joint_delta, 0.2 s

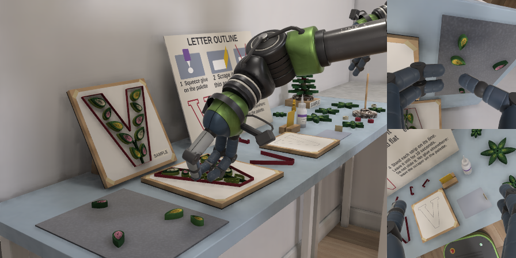R joints 13 -26 118 59 -63 66, 446 -189 205, 63 5 -78, -22 -95 -24, 126, tips 0 -75 146, 12 74 147, -12 74 147. L joints 21 -20 97 -57 -62 -70, 346 432 70, 29 27 -92, -24 95 20, 17, tips 0 18 129, 12 -17 130, -12 -17 131. Torso joints 799. Base. Camera -153 919 330, 70 -67 -24, -69 -72 -1

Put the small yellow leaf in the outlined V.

L558545469566483333499t500499500i500500500m500500500 B500500500
